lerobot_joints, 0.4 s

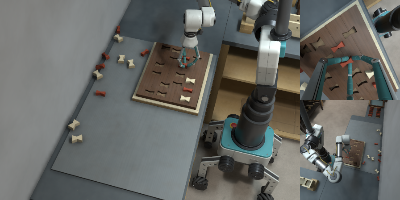R joints 99 30 -81 136 96 -97 -13, 418 -3 868, 1 0 -100, -49 87 0, 12, tips 0 -11 199, 11 6 199, -11 7 199. Torso joints 227. Base. Camera 257 1370 2259, 15 -61 -78, -96 -27 2
{"j1.pos": 98.7, "j2.pos": 30.0, "j3.pos": -80.7, "j4.pos": 136.0, "j5.pos": 95.7, "j6.pos": -96.9, "j7.pos": -13.0, "grip.pos": 7, "thumb_x.pos": 0.0, "thumb_y.pos": -10.9, "thumb_z.pos": 199.3, "index_x.pos": 10.9, "index_y.pos": 6.1, "index_z.pos": 198.8, "middle_x.pos": -11.4, "middle_y.pos": 6.5, "middle_z.pos": 199.3, "t1.pos": 226.9, "forward.pos": 0.0, "left.pos": 0.0, "turn_left.pos": 0.0}

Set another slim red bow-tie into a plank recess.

{"j1.pos": 98.2, "j2.pos": 30.0, "j3.pos": -81.2, "j4.pos": 136.0, "j5.pos": 94.9, "j6.pos": -96.7, "j7.pos": -13.1, "grip.pos": 0, "thumb_x.pos": 0.0, "thumb_y.pos": -8.8, "thumb_z.pos": 198.8, "index_x.pos": 7.7, "index_y.pos": 4.1, "index_z.pos": 198.1, "middle_x.pos": -7.5, "middle_y.pos": 4.1, "middle_z.pos": 198.6, "t1.pos": 226.8, "forward.pos": -0.1, "left.pos": 0.0, "turn_left.pos": 0.0}
